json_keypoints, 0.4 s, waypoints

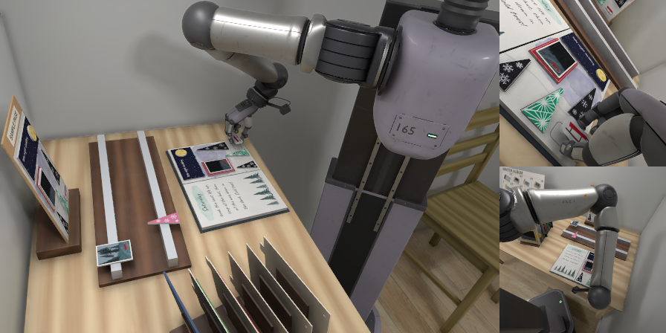R -84 -396 31, 0 0 -100, 68 -73 0, 8, tips 13 24 105, 13 53 106, 6 36 62, -8 34 55. Base. Camera 764 -127 623, -77 -20 -61, -33 94 11
{"arm": {"points": [-84.1, -395.4, 151.2, -93.4, -385.5, 31.2, -74.5, -405.8, 31.2], "thumb": [12.7, 24.3, 104.9], "index": [12.7, 53.1, 105.7], "middle": [5.6, 36.1, 61.5], "ring": [-8.4, 33.7, 54.6]}, "base": [0.0, 0.0, 0.000]}

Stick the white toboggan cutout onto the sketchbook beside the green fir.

{"arm": {"points": [-84.0, -395.8, 143.4, -92.6, -386.6, 23.4, -75.2, -405.3, 23.4], "thumb": [13.0, 25.4, 104.7], "index": [12.9, 51.0, 105.1], "middle": [5.6, 36.2, 61.7], "ring": [-8.4, 33.7, 54.3]}}
